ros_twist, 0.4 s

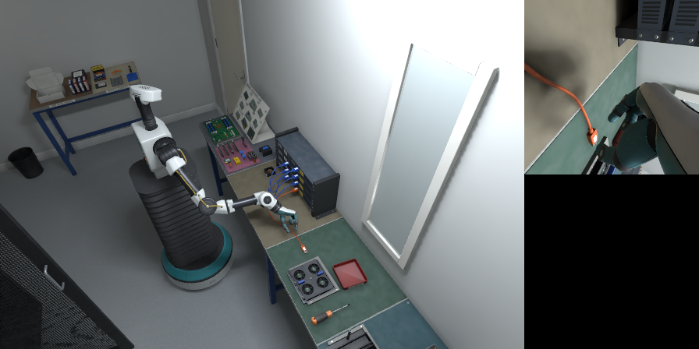R 437 -701 71, -15 -73 -66, 98 -5 -18, 20, tips 15 22 124, 15 71 126, 7 43 74, -10 40 66, -22 39 59. Base. Camera -156 -1609 1564, 31 64 -70, 87 -49 -6

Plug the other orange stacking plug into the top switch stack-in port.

twist: {linear: {x: 0.005, y: -0.011, z: -0.011}, angular: {x: 0.24, y: -0.39, z: -0.25}}
gripper: {position: 0.021}
thumb: {thumb_x: 0.000, thumb_y: 0.000, thumb_z: 0.000}
index: {index_x: 0.000, index_y: 0.000, index_z: 0.000}
middle: {middle_x: 0.000, middle_y: 0.000, middle_z: 0.000}
ring: {ring_x: 0.000, ring_y: 0.000, ring_z: 0.000}
little: {little_x: 0.000, little_y: 0.000, little_z: 0.000}
cmd_vel: {linear: {x: 0.000, y: 0.000}, angular: {z: 0.000}}
